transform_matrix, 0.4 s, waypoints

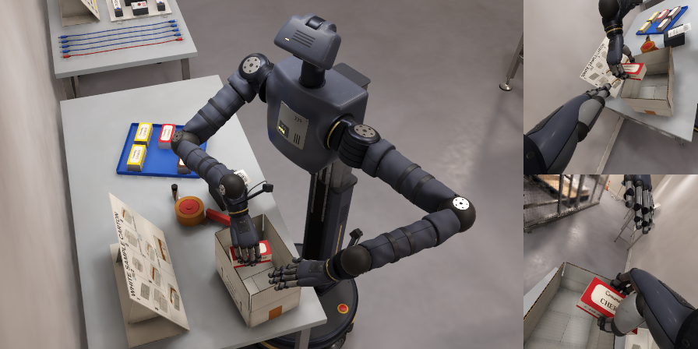R 403 156 257, -9 4 -100, 41 91 0, 49, tips 15 14 124, 21 78 125, 5 78 126, -12 77 122, -27 76 109. L 401 391 341, 0 0 -100, -50 87 0, 29, tips 55 -104 74, 27 -141 100, 4 -153 102, -17 -144 98, -40 -122 85. Base. Camera 1077 950 1648, -46 -53 -71, -76 65 2
right matrix: -0.908 0.409 -0.089 0.403 0.407 0.913 0.039 0.156 0.097 -0.001 -0.995 0.257; gripper: 0.049; thumb: 0.015 0.014 0.124; index: 0.021 0.078 0.125; middle: 0.005 0.078 0.126; ring: -0.012 0.077 0.122; little: -0.027 0.076 0.109
left matrix: -0.865 -0.501 -0.002 0.401 -0.501 0.865 -0.004 0.391 0.004 -0.002 -1.000 0.341; gripper: 0.029; thumb: 0.055 -0.104 0.074; index: 0.027 -0.141 0.100; middle: 0.004 -0.153 0.102; ring: -0.017 -0.144 0.098; little: -0.040 -0.122 0.085
base: 0.000 0.000 0.000

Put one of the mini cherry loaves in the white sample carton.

right matrix: -0.968 0.231 -0.101 0.376 0.230 0.973 0.023 0.187 0.103 -0.001 -0.995 0.259; gripper: 0.034; thumb: 0.014 0.029 0.122; index: 0.021 0.070 0.124; middle: 0.004 0.073 0.124; ring: -0.013 0.075 0.122; little: -0.027 0.075 0.109
left matrix: -0.865 -0.502 -0.001 0.401 -0.502 0.865 0.004 0.391 -0.001 0.004 -1.000 0.341; thumb: 0.056 -0.105 0.075; index: 0.026 -0.143 0.097; middle: 0.004 -0.152 0.103; ring: -0.018 -0.145 0.098; little: -0.040 -0.123 0.085
